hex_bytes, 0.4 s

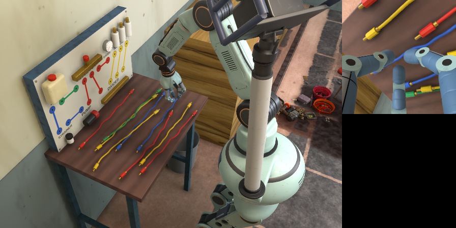R 25 1024 1169, 20 98 7, -98 20 8, 15, tips 0 -15 145, 14 8 145, -13 8 145. Base. Camera 1948, 0 70 72, 100 -1 0

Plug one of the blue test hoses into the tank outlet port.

998A8F6FEA1164A32FDDE800800800800800800800800800800800800
